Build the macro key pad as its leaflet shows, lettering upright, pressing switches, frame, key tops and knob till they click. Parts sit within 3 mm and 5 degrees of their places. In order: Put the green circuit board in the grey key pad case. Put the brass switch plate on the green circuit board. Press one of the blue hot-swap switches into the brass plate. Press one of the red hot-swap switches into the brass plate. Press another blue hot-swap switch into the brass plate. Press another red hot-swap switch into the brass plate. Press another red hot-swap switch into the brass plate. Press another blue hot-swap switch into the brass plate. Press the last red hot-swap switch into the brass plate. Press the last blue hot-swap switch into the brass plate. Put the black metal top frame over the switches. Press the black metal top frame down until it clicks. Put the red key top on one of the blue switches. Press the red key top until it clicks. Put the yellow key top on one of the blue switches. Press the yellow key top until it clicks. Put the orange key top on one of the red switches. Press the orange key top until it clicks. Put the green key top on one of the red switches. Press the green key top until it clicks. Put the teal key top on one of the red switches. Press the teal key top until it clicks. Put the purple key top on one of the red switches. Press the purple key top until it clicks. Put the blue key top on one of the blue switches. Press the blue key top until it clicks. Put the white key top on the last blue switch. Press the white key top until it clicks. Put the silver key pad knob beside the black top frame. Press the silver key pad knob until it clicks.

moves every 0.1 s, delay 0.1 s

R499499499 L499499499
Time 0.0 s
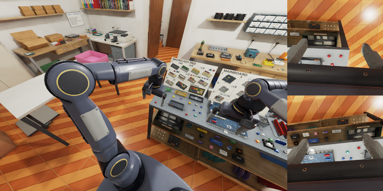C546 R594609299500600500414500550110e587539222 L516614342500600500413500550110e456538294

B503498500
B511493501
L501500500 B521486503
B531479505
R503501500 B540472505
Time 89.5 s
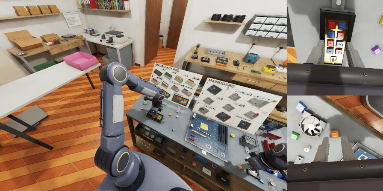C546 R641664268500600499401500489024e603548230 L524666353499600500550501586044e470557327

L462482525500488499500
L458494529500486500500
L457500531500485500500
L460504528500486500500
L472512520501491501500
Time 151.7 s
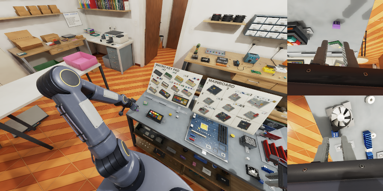C546 R659665254500600500568500573024e603552242 L488661368541580543428500569029e431552307

L497507498506500493500
L498514497504500496500
L499518498
L500518499
L500518499
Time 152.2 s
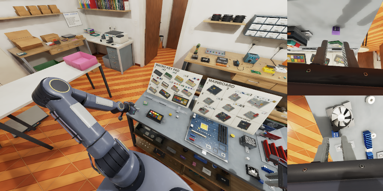C546 R659664254500600500568500573024e604552242 L488666368549570551428500569029e418564309

L500515499
L499511499500500500471
L499506499
hold
hold
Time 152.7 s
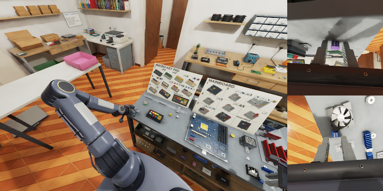C546 R659665254500600500568500573024e604552242 L488673368549570551428500569029e416571314

hold
hold
hold
hold
L501487501
L501476502499500501500
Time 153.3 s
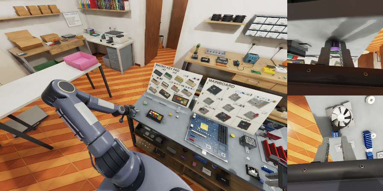C546 R659665254500600500568500573024e604552242 L488673368549570551428500569017e416571315

L501482500495500505500
L501495499492500508500
L500501499490500510500
L499501499489500510500
L499499499489500510500
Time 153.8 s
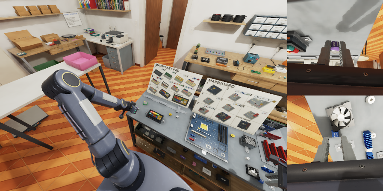C546 R659665254500600500568500573024e604552242 L488668368541580543428500569017e430557312

L498498499490500510500
L499499498488500512500
L499501498485500515500e540493507
L499501499484500517500
L497501500483500518500
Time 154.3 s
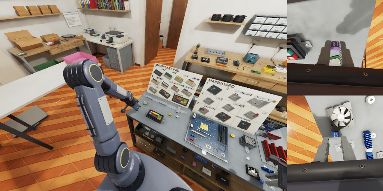C546 R659665254500600500568500573024e603552242 L488668368523594523428501570017e453548314

L498501499478500522500
L498500499472500528500
L499498499468500531500
L500497498466500533500
L500497498468500530500
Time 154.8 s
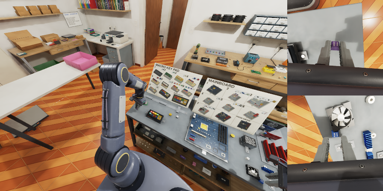C546 R659665254500600500568500573024e603552242 L487667368479595479428500569017e475558328

L500498497471500527500
L500506498480501518500
L500517499491501507500
L499518499
L499514499500500500512
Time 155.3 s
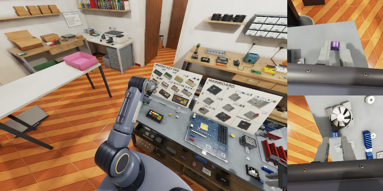C546 R659665254500600500568500573024e603551241 L487669367447564445428500570017e494584342

L499507500
L499503499
hold
hold
hold
